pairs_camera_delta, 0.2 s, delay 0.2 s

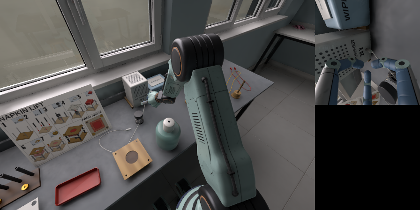R -71 -25 872, -53 11 84, -9 98 -18, 20, tips 0 -18 132, 16 9 132, -16 9 132. Base. Camera 720, 0 -68 -74

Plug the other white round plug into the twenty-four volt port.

position x=-15 y=+1 z=-39 rotation rx=-6.8 ry=+13.3 rz=+9.0 grip=+1 thumb thumb_x=+0 thumb_y=+0 thumb_z=+0 index index_x=+1 index_y=+0 index_z=+0 middle middle_x=-1 middle_y=+1 middle_z=+0 | base forward=+0 left=+0 turn_left=+0.0
